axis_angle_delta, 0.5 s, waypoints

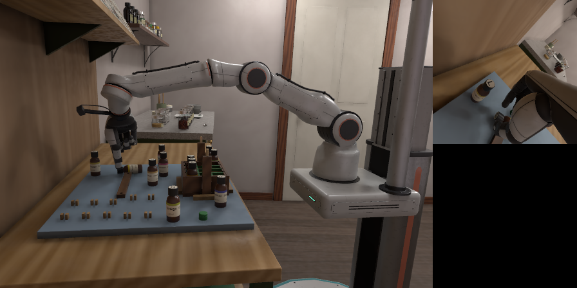R 824 -99 65, -7 -2 -100, 23 -97 0, 21, tips 22 37 176, 22 96 178, 9 62 105, -14 57 94, -31 55 85. Base. Camera 626 1004 365, -13 -97 -21, -99 13 2

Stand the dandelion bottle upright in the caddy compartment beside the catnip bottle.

position: -0.2 0.0 -2.2; rotation: -0.37 -0.86 0.34 0.1; gripper: 0.9; thumb: -0.1 0.7 0.0; index: 0.0 -1.2 0.0; middle: 0.0 0.0 0.0; ring: 0.0 0.0 0.0; little: 0.0 0.0 0.0
base: 0.0 0.0 0.0
